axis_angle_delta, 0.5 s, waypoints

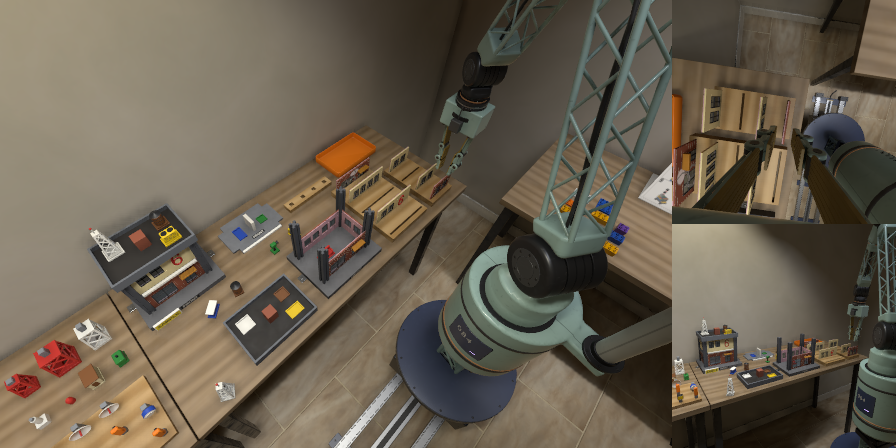R -147 -450 141, 2 0 -100, -20 98 -1, 30. Base. Camera 640 36 930, -33 -49 -80, -83 55 1

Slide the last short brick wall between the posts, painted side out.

position: -1.2 0.1 -2.8; rotation: 0.23 0.93 -0.30 1.7
